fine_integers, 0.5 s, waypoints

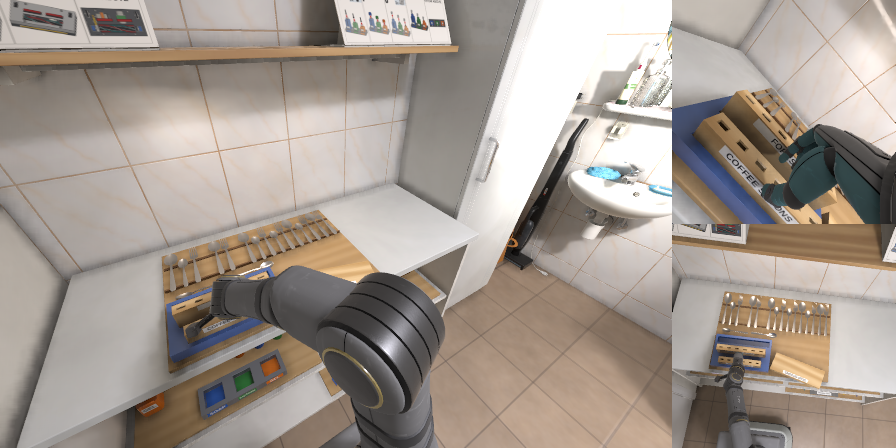R 495 134 88, 15 0 -99, 99 2 15, 20, tips 13 16 104, 13 62 106, 5 37 62. Base. Head -30 35. Camera 16 115 620, 71 -41 -58, -50 -86 0
49536,13445,8838,21187,21690,1659,2031,1286,1634,10421,1278,6198,10558,549,3651,6231,0,0,0,-5280,6133

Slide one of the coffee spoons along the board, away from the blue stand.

56365,9539,12286,21962,20702,489,190,1294,3004,10326,1385,4724,10366,551,3651,6131,-9,6,-1,-5280,6133
